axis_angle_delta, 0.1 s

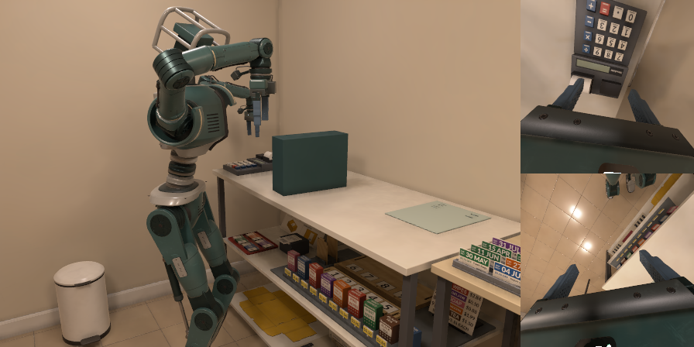R 343 -237 397, 0 0 -100, 0 100 0, 110. L 98 741 192, 2 0 -100, -65 76 -1, 80. Base. Camera 609 -1555 562, -20 95 -24, 98 20 -2

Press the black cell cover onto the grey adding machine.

left position: -1.0 -2.2 2.1; rotation: -0.66 0.25 -0.71 0.7
base: 0.0 0.0 0.0
